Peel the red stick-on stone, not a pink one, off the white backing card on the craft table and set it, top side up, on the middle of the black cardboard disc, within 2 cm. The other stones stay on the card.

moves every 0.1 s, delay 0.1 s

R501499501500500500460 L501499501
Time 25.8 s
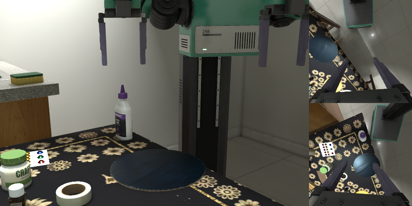C514 R481525444500600500598500518080e450465512 L569525428500600500598500518080e627475475

R496502500500495500460
R489506497500488500460
R480512493500484500484
R469519489499483500500
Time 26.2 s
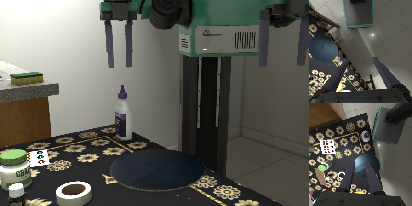C514 R476529442500600501594499533026e449466511 L569525428500600500598500518080e627475475

R462524487499482500500
R460525486499482501500
R459525486500482501500
R459526486500482501500
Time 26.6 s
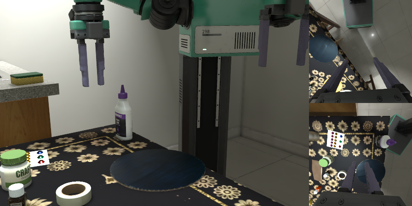C514 R461538436501600500584499554026e448469510 L569525427500600500598500518080e627475475

R460527485499483501500
R461529486499483501500
R463532487499482501500
R465534488498482501500
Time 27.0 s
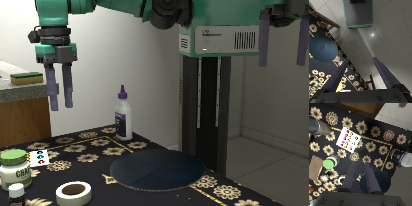C514 R443551429501600501567498574026e446477504 L569525427500600500598500518080e627475475

R471536490499482501500
R480537493499482501500
R489532496499483501500
R495522499499483502500
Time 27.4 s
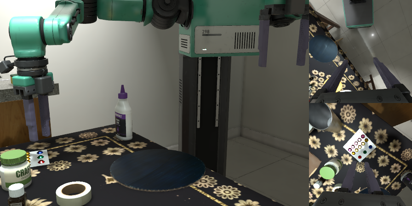C514 R432567425501600501544499590026e446488497 L569525427500600500598500518080e627475475

R499512500499487501500
hold
R501499501
hold
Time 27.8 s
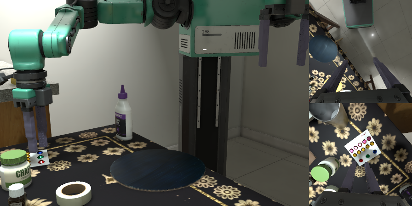C514 R431572425501600500530500595026e446492496 L569525428500600500598500518080e627475475

hold
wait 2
R501498502
hold
R501498501
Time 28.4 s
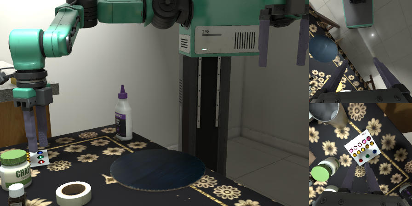C514 R431572425500600500531500595026e446491496 L569525427500600500598500518080e627475475

R501498501
hold
R501500501
R502504501
R503508501500499501500
R503512501
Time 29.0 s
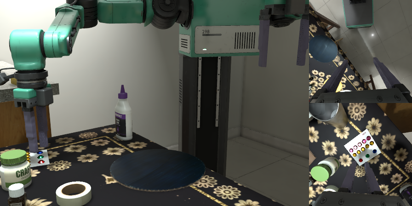C514 R432573425500600500531500595026e446492496 L569525427500600500598500518080e627475475

R502514502
R501512502
R501509501
R501506501
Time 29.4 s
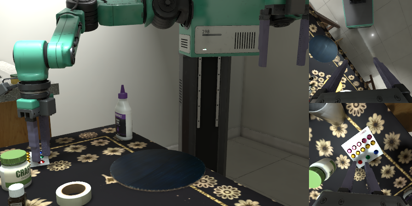C514 R432578425500600500530500595026e446494495 L569525427500600500598500518080e627475475

R501503501
hold
hold
R501499501500500500494
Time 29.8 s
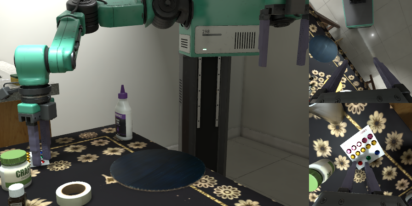C514 R432580425500600500530500595026e446495495 L569525428500600500598500518080e627475475

hold
hold
R500500501500500500494
hold
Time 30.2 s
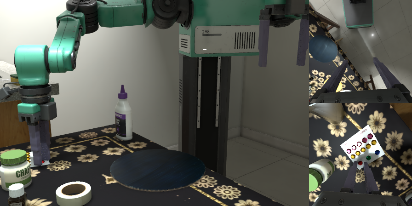C514 R432580425500600500530500595015e446495495 L569525427500600500598500518080e627475475

R500500501500500500495
hold
R500499501500500500495
hold
R500500501499500498504
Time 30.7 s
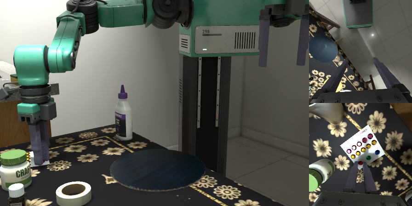C514 R432580425500600500530500595014e447495494 L569525427500600500598500518080e627475475

R501499501498500494500
R501497501498500494500
R500495501
R500489501
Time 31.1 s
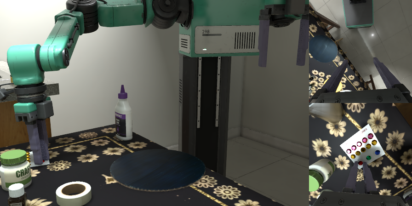C514 R432580425507600498530500595015e446495495 L569525427500600500598500518080e627475475

R501483501
R501481501
R501482501
R501488501
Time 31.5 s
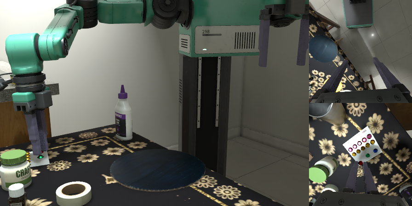C514 R432573425506600498530500595015e446491496 L569525428500600500598500518080e627475475

hold
R501498501
hold
hold
R505497501
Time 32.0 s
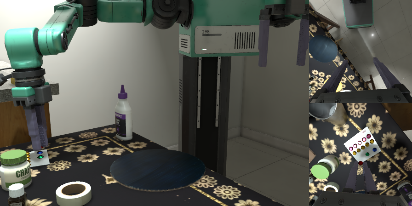C514 R432571425507600498530500595015e446490496 L569525427500600500598500518080e627475475

R512494500500500501500
R524491498
R537490496500500501500
R546492495500500501500
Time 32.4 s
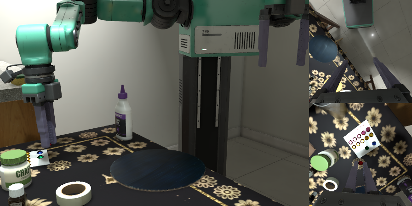C514 R440569424505600498530500595015e446488497 L569525427500600500598500518080e627475475

R549496495
R550498495500500500500
R550499494500500501500
R550499494
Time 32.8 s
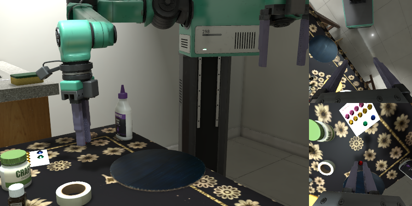C514 R464568421503600499530500595015e446494494 L569525427500600500598500518080e627475475

R550499495
R549499495501500501500
R548500495
R544504495
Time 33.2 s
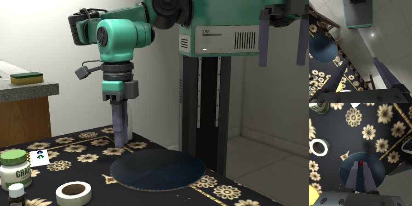C514 R483568419502600499530500595015e450504489 L569525428500600500598500518080e627475475

R538508496500500501500
R529512498
R521517499
R513518499500500501500
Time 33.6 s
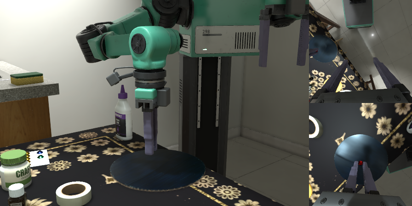C514 R498572417501600500530500595015e457515481 L569525427500600500598500518080e627475475

R507517500
R503513501
R501508501
R500503501
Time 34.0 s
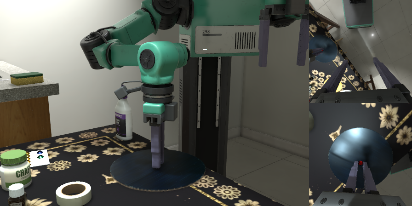C514 R501579417500600500530500595015e460519480 L569525427500600500598500518080e627475475

R500501501
hold
hold
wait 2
R501499501500500500510
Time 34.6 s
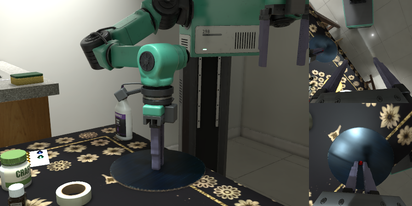C514 R501580417500600500530500595015e460519480 L569525428500600500598500518080e627475475

R501499501500500500507
hold
hold
R500498501
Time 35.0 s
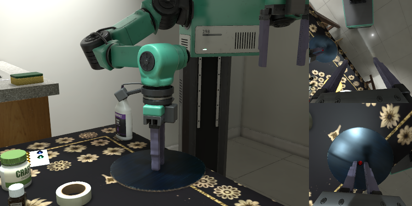C514 R501580417500600500530500595022e460519480 L569525427500600500598500518080e627475475

R500491501
R501481501499500500540
R501468501500500500540
R500459501500500500540
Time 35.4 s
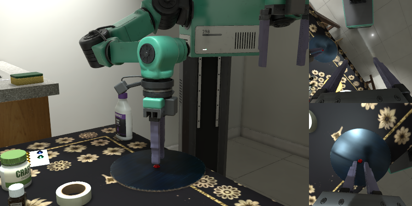C514 R501574417500600500530500595036e460518480 L569525427500600500598500518080e627475475

R500457501500500500528
R500462501
R501474501
R501485501
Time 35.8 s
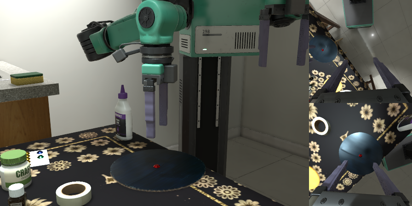C514 R501557417500600499530501595080e459513478 L569525428500600500598500518080e627475475

hold
R500498501
hold
R501499501
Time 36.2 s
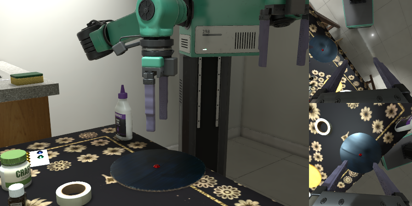C514 R501555417500600500530500595080e459513477 L569525427500600500598500518080e627475475

hold
hold
hold
hold
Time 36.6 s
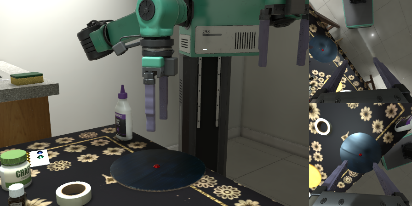C514 R501555417500600500530500595080e459513477 L569525427500600500598500518080e627475475

hold
hold
hold
hold
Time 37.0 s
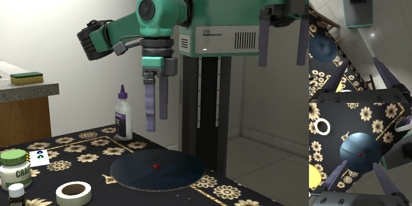C514 R501555417500600500530500595080e459513477 L569525427500600500598500518080e627475475

done
